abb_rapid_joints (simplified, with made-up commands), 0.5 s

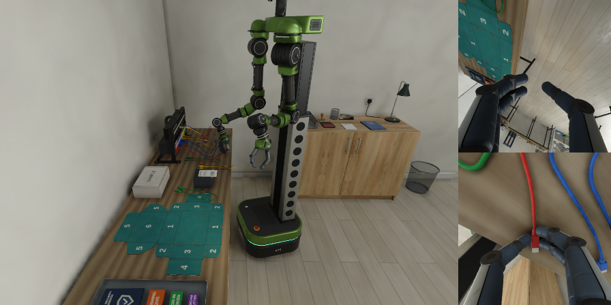R joints 4 -9 79 29 -96 55, 326 -196 797, -5 -7 -100, 48 -88 4, 8, tips 0 -13 145, 12 11 146, -12 13 146. L joints 33 -23 128 -28 -111 -35, 281 428 1021, 33 34 -88, -94 6 -33, 22, tips 0 20 146, 12 -19 147, -12 -19 147. Torso joints 806. Base. Camera 702 1517 1706, -21 -86 -46, -97 24 -1
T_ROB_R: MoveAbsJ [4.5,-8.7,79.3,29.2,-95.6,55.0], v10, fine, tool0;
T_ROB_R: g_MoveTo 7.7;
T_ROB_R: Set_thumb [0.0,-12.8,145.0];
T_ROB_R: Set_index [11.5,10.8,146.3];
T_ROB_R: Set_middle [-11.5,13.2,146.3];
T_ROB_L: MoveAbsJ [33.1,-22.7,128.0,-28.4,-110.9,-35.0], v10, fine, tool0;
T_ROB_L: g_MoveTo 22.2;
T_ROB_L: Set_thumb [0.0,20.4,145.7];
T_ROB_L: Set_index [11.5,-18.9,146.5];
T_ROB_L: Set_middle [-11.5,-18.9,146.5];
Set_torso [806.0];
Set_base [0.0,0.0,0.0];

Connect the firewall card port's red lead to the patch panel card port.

T_ROB_R: MoveAbsJ [1.7,-15.2,96.3,24.5,-102.3,49.1], v150, fine, tool0;
T_ROB_R: g_MoveTo 0.0;
T_ROB_R: Set_thumb [0.0,-4.2,142.0];
T_ROB_R: Set_index [11.5,4.4,144.1];
T_ROB_R: Set_middle [-11.5,6.4,144.0];
T_ROB_L: MoveAbsJ [33.2,-22.8,128.0,-28.4,-110.8,-35.0], v10, fine, tool0;
T_ROB_L: g_MoveTo 21.8;
T_ROB_L: Set_thumb [0.0,20.0,145.8];
T_ROB_L: Set_index [11.5,-18.7,146.8];
T_ROB_L: Set_middle [-11.5,-18.7,146.8];
Set_base [0.0,-0.1,0.0];
